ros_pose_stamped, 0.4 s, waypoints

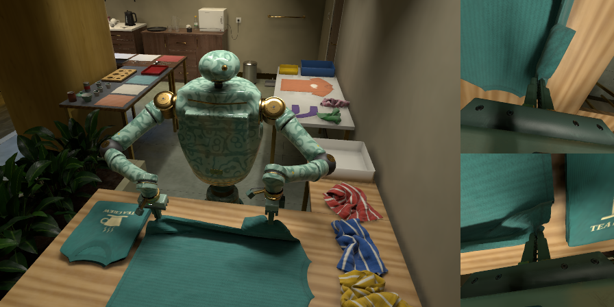R 385 -209 894, -22 0 -97, -1 -100 0, 4. L 417 263 960, -1 0 -100, -100 1 1, 5. Base. Camera 1339 245 1801, -85 -13 -51, -15 99 0
right_pose: {position: {x: 0.3851, y: -0.2092, z: 0.8941}, orientation: {x: -0.994, y: 0.004, z: 0.113, w: 0.001}}
right_gripper: {position: 0.0040}
left_pose: {position: {x: 0.4171, y: 0.2633, z: 0.9595}, orientation: {x: 0.703, y: -0.712, z: -0.003, w: 0.001}}
left_gripper: {position: 0.0046}
base: {forward: 0.0000, left: 0.0000, turn_left: 0.000}

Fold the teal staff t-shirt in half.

right_pose: {position: {x: 0.4015, y: -0.2104, z: 0.8923}, orientation: {x: -0.992, y: 0.004, z: 0.127, w: 0.001}}
right_gripper: {position: 0.0000}
left_pose: {position: {x: 0.4519, y: 0.2635, z: 0.9537}, orientation: {x: 0.703, y: -0.711, z: -0.001, w: -0.001}}
left_gripper: {position: 0.0060}
base: {forward: 0.0001, left: -0.0001, turn_left: 0.000}
